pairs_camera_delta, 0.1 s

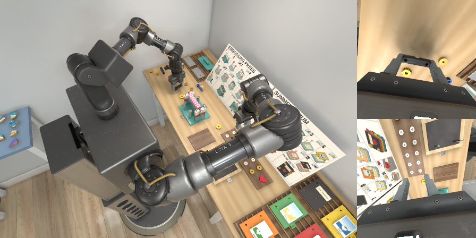R 316 29 941, 3 54 84, -90 38 -21, 40. L -6 -226 1322, 4 54 84, 75 -57 34, 69. Base. Camera 1027, -4 -54 -84

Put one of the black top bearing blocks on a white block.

R: position x=+0 y=+0 z=-1 | L: position x=+6 y=-19 z=-53 rotation rx=+0.1 ry=+1.1 rz=+1.7 grip=-10 | base forward=+0 left=+0 turn_left=+0.0
